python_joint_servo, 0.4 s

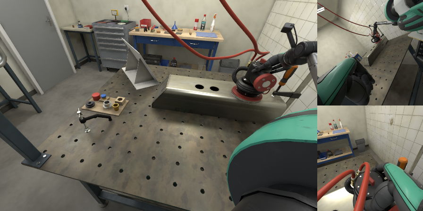R joints -18 58 62 85 46 -68 61, 349 -777 296, 64 5 -77, 8 -100 0, 78, tips 15 4 124, 21 96 125, 3 97 126, -13 95 122, -27 87 110. L joints 114 97 -101 105 -31 82 105, 346 318 338, 6 -41 -91, -9 90 -42, 0, tips 21 -44 80, 17 -47 124, 6 -44 75, -10 -40 66, -22 -38 60. Torso joints 347. Base. Head -32 38. Camera 89 -46 564, 65 -42 -64, -53 -85 2
right.servo_j([-0.317, 1.017, 1.078, 1.482, 0.799, -1.185, 1.063])
right.gripper.move(0.078)
right.move_thumb(0.015, 0.004, 0.124)
right.move_index(0.021, 0.096, 0.125)
right.move_middle(0.003, 0.097, 0.126)
right.move_ring(-0.013, 0.095, 0.122)
right.move_little(-0.027, 0.087, 0.110)
left.servo_j([1.986, 1.689, -1.771, 1.835, -0.533, 1.429, 1.839])
left.gripper.move(0.000)
left.move_thumb(0.021, -0.044, 0.080)
left.move_index(0.017, -0.047, 0.124)
left.move_middle(0.006, -0.044, 0.075)
left.move_ring(-0.010, -0.040, 0.066)
left.move_little(-0.022, -0.038, 0.060)
torso.move(0.347)
base.move(0.000, 0.000, 0.000)
head.move(-0.560, 0.662)

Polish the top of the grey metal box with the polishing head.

right.servo_j([-0.313, 1.005, 1.044, 1.511, 0.794, -1.172, 1.076])
right.gripper.move(0.063)
right.move_thumb(0.015, 0.064, 0.104)
right.move_index(0.020, 0.066, 0.125)
right.move_middle(0.004, 0.073, 0.123)
right.move_ring(-0.012, 0.089, 0.122)
right.move_little(-0.027, 0.088, 0.109)
left.servo_j([1.986, 1.688, -1.770, 1.837, -0.534, 1.428, 1.842])
left.move_index(0.017, -0.048, 0.125)
left.move_middle(0.006, -0.044, 0.074)
left.move_little(-0.022, -0.039, 0.060)
